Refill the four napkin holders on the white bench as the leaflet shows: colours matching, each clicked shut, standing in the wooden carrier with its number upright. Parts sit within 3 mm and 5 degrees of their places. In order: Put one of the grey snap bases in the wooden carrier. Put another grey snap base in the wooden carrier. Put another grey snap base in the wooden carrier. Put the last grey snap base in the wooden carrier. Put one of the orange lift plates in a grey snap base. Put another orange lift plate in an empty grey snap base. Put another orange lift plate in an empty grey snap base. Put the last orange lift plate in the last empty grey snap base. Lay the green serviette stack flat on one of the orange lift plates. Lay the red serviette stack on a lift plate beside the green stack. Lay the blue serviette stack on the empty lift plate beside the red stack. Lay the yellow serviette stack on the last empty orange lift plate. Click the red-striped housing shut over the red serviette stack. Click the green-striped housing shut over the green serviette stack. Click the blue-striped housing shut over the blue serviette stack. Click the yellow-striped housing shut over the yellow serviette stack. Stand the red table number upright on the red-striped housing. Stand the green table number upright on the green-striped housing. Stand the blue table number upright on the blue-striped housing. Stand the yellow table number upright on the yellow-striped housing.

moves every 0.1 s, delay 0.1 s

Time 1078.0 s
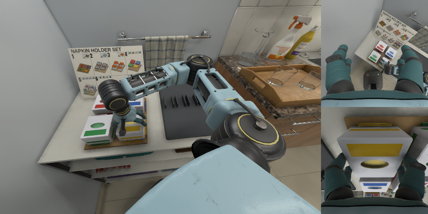C548 R465605319498597522401500489112t518435630i519567630m481565631r481436631e535552341 L429472300463577552578494563111t519566631i519434631m481434631r481566631e446487220 E459549

hold
R500501499
R500503499
R500505499
R500506499
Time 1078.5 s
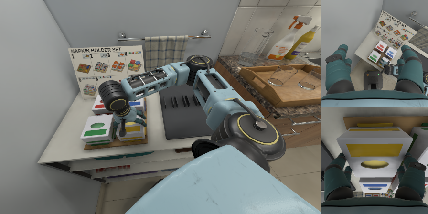C548 R465605320498597523401500490112t518435630i519567630m481565631r481436631e535552341 L429472300463577552578494563111t519566631i519434631m481434631r481566631e446487220 E459549

R500508499
R500510499
R500513499
R501514499i500456504m500457503r500543503
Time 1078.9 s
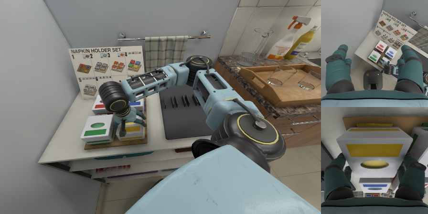C548 R465606320498597523401500490112t518434630i519567630m481565631r481436631e534553342 L429472300463577553578494563111t519566631i519434631m481434631r481566631e446487221 E459549

R501514500
R500500500
hold
hold
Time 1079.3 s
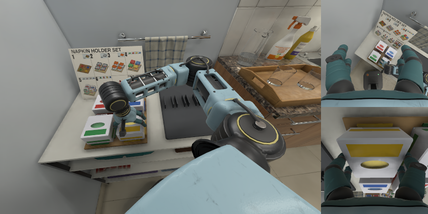C548 R465606320498597522401500490112t518435630i519566630m481565631r481436631e534552342 L429473300463577552578494563111t519566631i519434631m481434631r481566631e446487221 E459549

hold
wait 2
Rt500514504i500477506m500477505r500523505
R501500499t500501501i500498501m500498501r500502501
Rt500498500i500502500m500502500r500498500
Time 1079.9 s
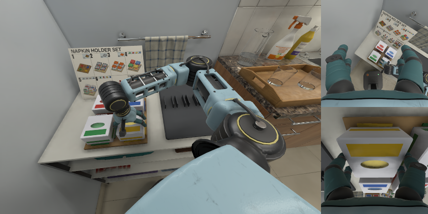C548 R465606320498597523401500490112t518434630i519568629m481566630r481435631e534552341 L429472300463577552578494563111t519566631i519434631m481434631r481566631e446487220 E459549

R500497499t500496499i500503499m500503499r500496499
R501486499t500492496i500507497m500508496r500492496
R503475500499501500500i500506497r500492496
R517466504498507501500t500496498i500503498m500505497r500495497
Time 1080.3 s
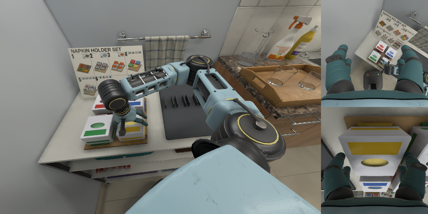C548 R466602320498597522401500490112t518426627i519574627m481572628r481428628e535551341 L429472300463577552578494563111t519566631i519434631m481434631r481566631e446487220 E459549

R532463510496513503500t500507504i500492504m500494503r500507503
R547468515495517503500t500513505i500486505m500488504r500513504
R556474518495518503500t500513504i500488504
R561480519495518503500t500511502i500490502m500491502r500510502
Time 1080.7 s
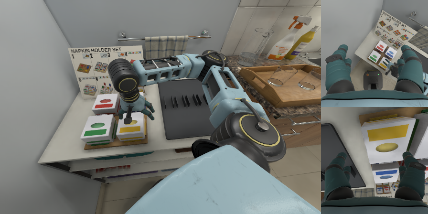C548 R479591324497598518400496507112t518436631i519564631m481565630r481437631e551548341 L429472300463577553578494563111t519566631i519434631m481434631r481566631e446487220 E459549

R562484520495517503500t500513500i500487500m500486501r500513500
R563487520495517502500t500512500i500488500m500487501r500512500
R563488520495517502500t500511500i500488500m500488500r500512500
R563490520495517502500t500511500i500488500m500489500r500512500
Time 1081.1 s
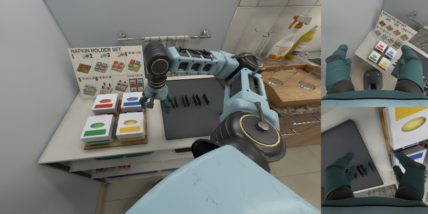C548 R501586331496599512404493527084t518451631i519551631m481551631r481450631e577548331 L429472300463577552578494563111t519566631i519434631m481434631r481566631e446487220 E459549

R564491520495516502500t500512500i500488500m500489500r500512500
R564492520495516502500t500511500i500488500m500488500r500512500
R564493520496516502500t500511500i500488500m500488500r500512500e543506449
R564494520496516502500t500512500i500488500m500489500r500512500e535509450 Le500500500
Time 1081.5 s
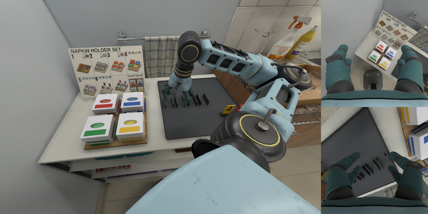C548 R523583339494600507411491545057t518465631i519537631m481538631r481463631e596549313 L429472300464577552578494563111t519566631i519434631m481434631r481566631e446487220 E459549

R564494520496516502500t500512500i500488500m500488500r500512500
R564495519495516502500t500512500i500488500m500488500r500512500
R565497519495516502500t500506500i500488500m500488500r500512500e517497458
R565498520495516502500t500506500i500494500m500494500r500506500e514487461
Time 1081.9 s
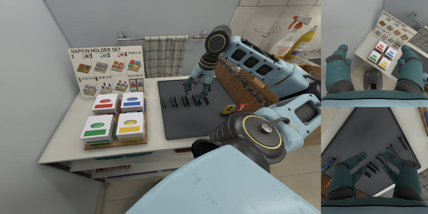C548 R542581345491600503420491560032t518478631i519525631m481527631r481475631e603552301 L429473300463577552578494563111t519566631i519434631m481434631r481566631e445487220 E459549

R565498520496517502500i500495500m500494500r500505500e510486468
R565498520496517502500t500504499i500495499m500495499r500505499e506484475
R565499520496516502500t500510496i500485495m500485495r500515495e504486481
R565501520496516502500t500501500i500499500m500498500r500501500
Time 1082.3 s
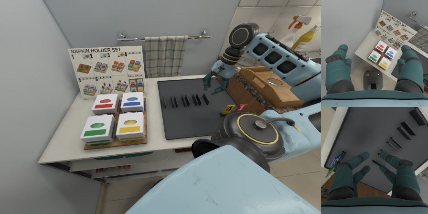C548 R567581353487599498436493576016t518484630i519516630m481517630r481485630e607547288 L429473300463577552578494563111t519566631i519434631m481434631r481566631e445487220 E459549

R565503520496517502500t500498501r500497501
R565505520496518502500
R565507520496518502500
R563512519495518502500
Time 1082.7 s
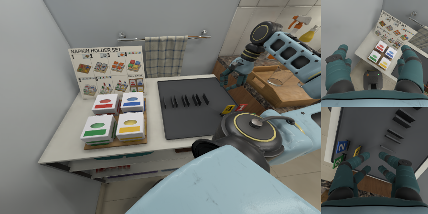C548 R589582360482598496453495588019t518483631i519517631m481517631r481483631e607545288 L429473300463577553578494563111t519566631i519434631m481434631r481566631e445487220 E459549

R559517518495518502500
R545524513496516501500
R529528508497512500500
R514523503499507499500
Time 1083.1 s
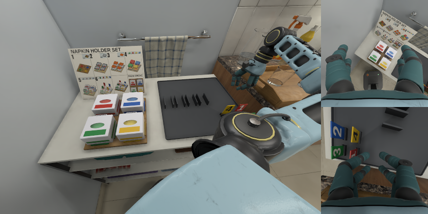C548 R605590365478597493470500595020t518482631i519518631m481518631r481482631e605545294 L429473300463577552578494563111t519566631i519434631m481434631r481566631e445487220 E459549

R505514500
hold
hold
hold
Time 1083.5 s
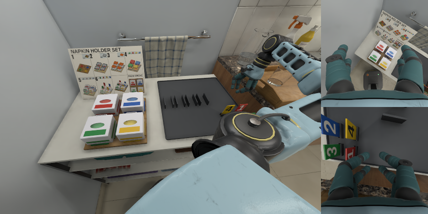C548 R607594366478597494473500596020t518482631i519518631m481518631r481482631e606545294 L429473300463577552578494563111t519566631i519434631m481434631r481566631e445487220 E459549

hold
B502503495
B509512481
B517523463
B522530451
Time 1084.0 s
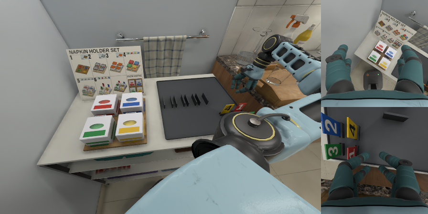C549 R606594366478597494473500596020t518482631i519518631m481518631r481482631e604545293 L429472300463577552578495563111t519566631i519434631m481434631r481566631e443487219 E459549

B523531450
R499499500 B520526459
B512515475
hold
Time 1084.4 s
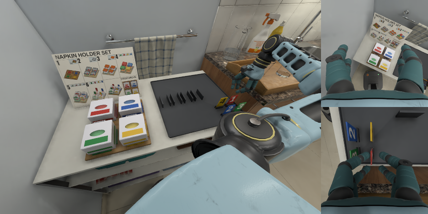C548 R608593366479598494473500596020t518482631i519518631m481518631r481482631e607546294 L429473300464577553578494563111t519566631i519434631m481434631r481566631e447487221 E459549

hold
hold
hold
hold
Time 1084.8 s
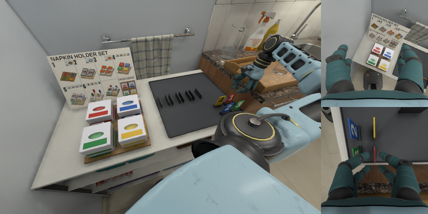C548 R607594366478597494473500596020t518482631i519518631m481518631r481482631e605545294 L429472300463577552578495563111t519566631i519434631m481434631r481566631e444487220 E459549

hold
R500500499
hold
hold
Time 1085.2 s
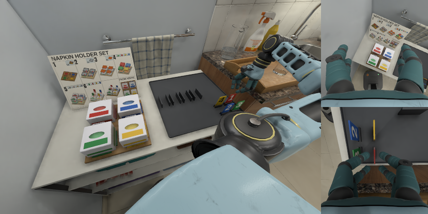C548 R607594366479597494473500596020t518482631i519518631m481518631r481482631e606545294 L429473300463577552578494563111t519566631i519434631m481434631r481566631e445487220 E459549

hold
hold
R497510498
R496521498
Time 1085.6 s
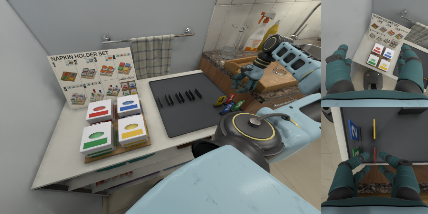C548 R607594366479597494473500596020t518482631i519518631m481518631r481482631e606546293 L429473300463577552578494563111t519566631i519434631m481434631r481566631e445487220 E459549

R496528498
R498526499
R499518499
R499510499
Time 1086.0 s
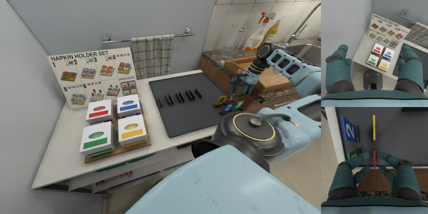C548 R606603366478597494473500596020t518482631i519518631m481518631r481482631e606547293 L429473300463577552578494563111t519566631i519434631m481434631r481566631e445487220 E459549

hold
hold
hold
Rt500505500i500495500m500495500r500505500
hold
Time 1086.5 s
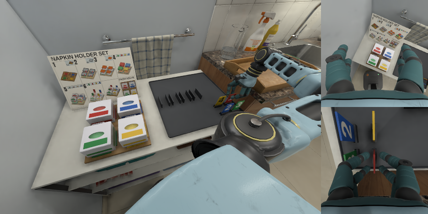C548 R606605366478597494473500596020t518482631i519518631m481518631r481482631e606547293 L429473300463577552578494563111t519566631i519434631m481434631r481566631e445487220 E459549

Rt500505500i500495500m500495500r500505500
Rt500505500i500495500m500495500r500505500
Rt500505500i500495500m500495500r500505500
Rt500505500i500495500m500495500r500505500
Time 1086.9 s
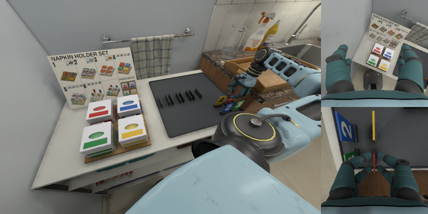C548 R606605366478597494473500596007t518489631i519512631m481512631r481488631e606547293 L429473300463577552578494563111t519566631i519434631m481434631r481566631e445487220 E459549

Rt500505500i500495500m500495500r500505500
Rt500501500i500499500m500494500r500505500
Rt500503498i500495498m500495498r500504498
Rt500507496i500489495m500490495r500509495
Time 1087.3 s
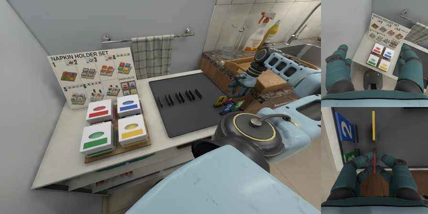C548 R606605366478597494473500596002t518492632i519510632m481508632r481491632e606547293 L429473300463577552578494563111t519566631i519434631m481434631r481566631e445487220 E459549

Rt500510495i500485492m500485492r500514492
hold
R500497498r500514493
R500490498
R498480499
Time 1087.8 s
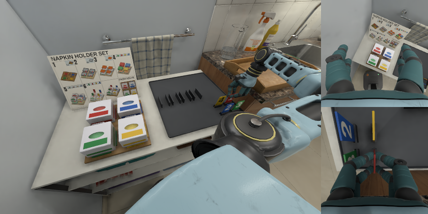C548 R606604366478597494473500596000t518493631i519508631m481507631r481492631e606547293 L429473300463577552578494563111t519566631i519434631m481434631r481566631e445487220 E459549

R490467502
R478458506499500501500
R463459510
R451465514499500502500
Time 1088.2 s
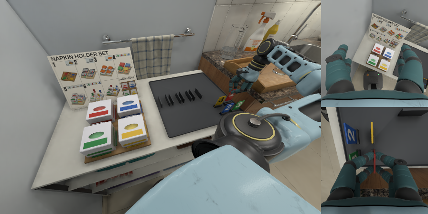C548 R601593367478597494473500596000t518493631i519508631m481507631r481492631e605545295 L429473300463577552578494563111t519566631i519434631m481434631r481566631e445487220 E459549

R443472515
R439477515500500502500
R437480514500500502500
R436482513
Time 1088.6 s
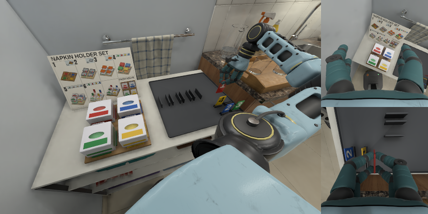C548 R582584373477597493473500596000t518493631i519508631m481507631r481492631e602545303 L429473300463577552578494563111t519566631i519434631m481434631r481566631e445487220 E459549

R436484511500500502500
R436486510500500502500
R435487509500500503500
R435488507
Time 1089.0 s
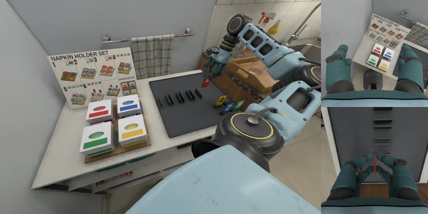C548 R560578377476597493473500596000t518493631i519508631m481507631r481492631e596546313 L429473300463577552578494563111t519566631i519434631m481434631r481566631e445487220 E459549

R434489506500500502500
R434489504500500502500
R434490503500500502500
R434491501500500502500
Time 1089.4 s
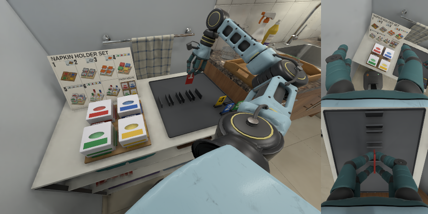C549 R537575380474596492473500596000t518493631i519508631m481507631r481492631e586549324 L429473300463577552578494563111t519566631i519434631m481434631r481566631e445487220 E459549

R434491499500500502500
R434492497500500502500e462501523
R434493496500500502500 Le501501502
R434493494500500502500
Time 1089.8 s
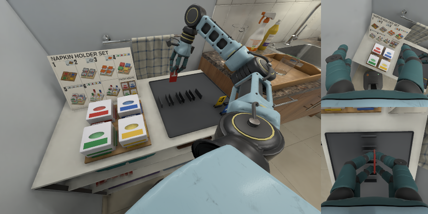C549 R514572380472596492473501596000t518493631i519508631m481507631r481492631e573550333 L429473300463577552578494563111t519566631i519434631m481434631r481566631e445487219 E459549

R434494493500500502500
R434495491500500503500
R434496489e457496512
R434496487
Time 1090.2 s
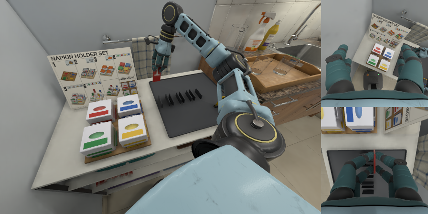C549 R490570378471595491473501596000t518493631i519508631m481507631r481492631e558550339 L429472300463577552578494563111t519566631i519434631m481434631r481566631e446487219 E459549

R435497486500500502500
R435498485
R435500483500500503500
R435501482
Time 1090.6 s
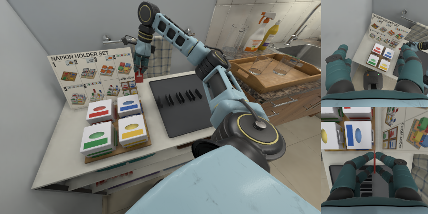C549 R467570374469595490472501596000t518493631i519508631m481507631r481492631e541549341 L429473300463577552578494563111t519566631i519434631m481434631r481566631e446487219 E459549

R436502480
R437503479501501502500
R437506478i500487494m500485492
R438509477500500503500e452495485
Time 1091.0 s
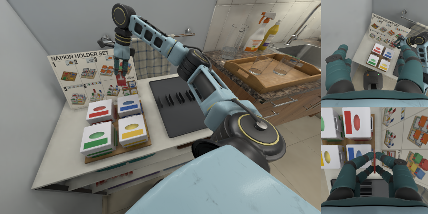C549 R445571368468594490473501596000t518493631i519508631m481507631r481492631e523547339 L429473300463577552578494563111t519566631i519434631m481434631r481566631e446487219 E459549

R440513476e453496482
R444517476500500503500e457500480
R456523480e466505483
R470526486
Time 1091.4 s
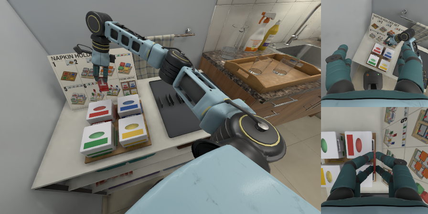C549 R424576360466593489472501596000t518493631i519508631m481507631r481492631e508546333 L429473300463577552578494563111t519566631i519434631m481434631r481566631e446487220 E459549

R485522493
R495515497
R500509500
R501505500
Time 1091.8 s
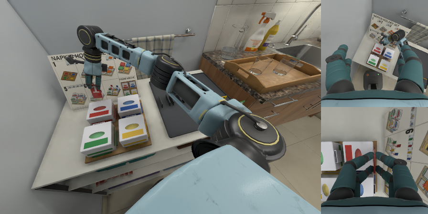C549 R418583357465593489473501596000t518493631i519508631m481507631r481492631e505549331 L429473300463577552578494563111t519566631i519434631m481434631r481566631e446487220 E459549

R501502499501500501500
hold
hold
hold
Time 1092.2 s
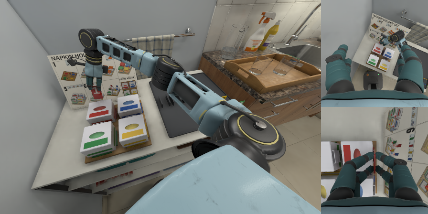C548 R418584358464593490473500596000t518493631i519508631m481507631r481492631e506550332 L429473300463577552578494563111t519566631i519434631m481434631r481566631e446487220 E459549

hold
R501500499
R502501499501499501500
R502503498
R502505498
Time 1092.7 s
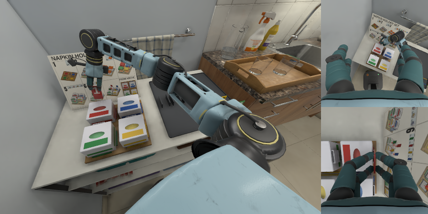C548 R419584358463593491472499596000t518493631i519508631m481507631r481492631e507550332 L429473300463577552578494563111t519566631i519434631m481434631r481566631e446487220 E459549

R502505498
R502503496
R502501494
R502501493
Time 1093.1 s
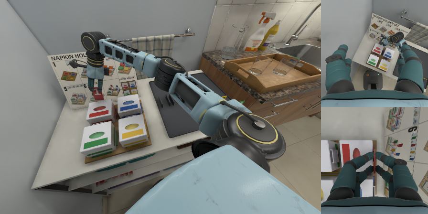C549 R419586357463593491472499596000t518493631i519508631m481507631r481492631e508552333 L429473300463577552578494563111t519566631i519434631m481434631r481566631e446487220 E459549

R502503495
R503504498
R504503500
R505502501
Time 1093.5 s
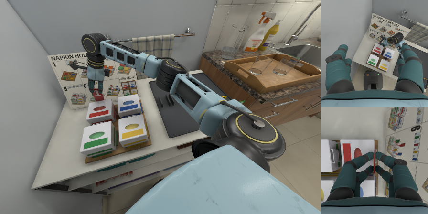C549 R420587356463593491472499596000t518493631i519508631m481507631r481492631e510553334 L429473300463577552578494563111t519566631i519434631m481434631r481566631e446487220 E459549

R503502500501500498500
R500503499501500497500
R497504498502500495500
R495504498502500494500
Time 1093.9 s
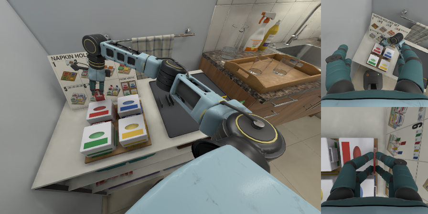C548 R420588357466594491472499596000t518493631i519508631m481507631r481492631e508553333 L429472300463577552578494563111t519566631i519434631m481434631r481566631e446487220 E459549

R494503498502500493500
R494503498502500493500
R495502498502500493500
R497504498502500495500
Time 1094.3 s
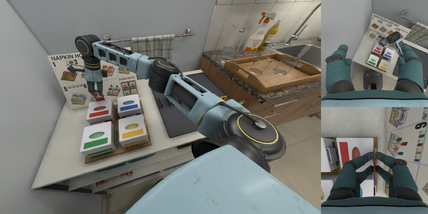C549 R418590356474596493472499596000t518493631i519508631m481507631r481492631e501550329 L429473300463577552578494563111t519566631i519434631m481434631r481566631e446487220 E459549

R498504498502500497500t500508497m500485492
R499506499
R499506498501500499500
R500506498
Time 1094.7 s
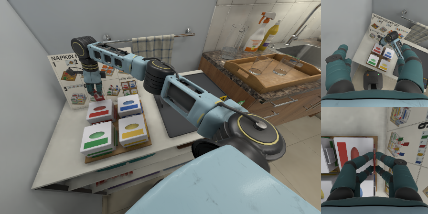C548 R417592356477597495471499596000t518493631i519508631m481507631r481492631e499550327 L429473300463577552578494563111t519566631i519434631m481434631r481566631e446487220 E459549

R500505498501500499500
R500504499
hold
hold
